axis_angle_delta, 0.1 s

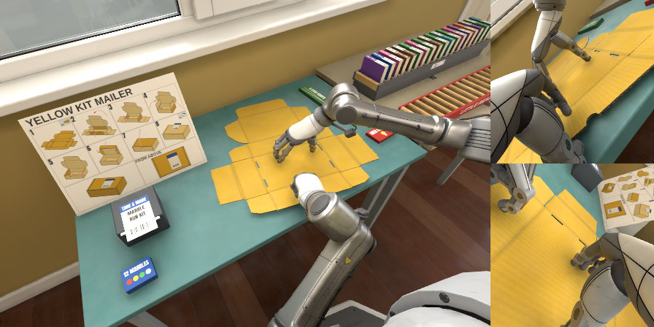R 640 -28 15, 16 2 -99, 10 99 4, 104, tips 9 -10 133, 25 109 136, 6 113 135, -11 113 131. L 478 26 12, 26 0 -96, -94 21 -26, 24, tips 15 -23 122, 17 -78 123, 6 -47 80, -11 -43 71. Base. Camera 120 288 649, 64 -17 -75, -33 -94 -7

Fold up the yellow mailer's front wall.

right position: -0.4 -0.2 -1.8; rotation: -0.24 0.78 0.58 1.1; gripper: 9.0; thumb: 0.2 1.4 0.3; index: 0.4 -1.1 0.2; middle: 0.0 -0.1 0.0; ring: 0.0 0.0 0.0
left position: 0.7 0.0 -0.3; rotation: -0.84 -0.54 0.00 0.5; gripper: 2.4; thumb: 0.0 -0.1 0.0; index: 0.0 -0.1 0.0; middle: 0.0 0.0 0.1; ring: 0.0 -0.1 0.0
base: 0.0 0.0 0.0
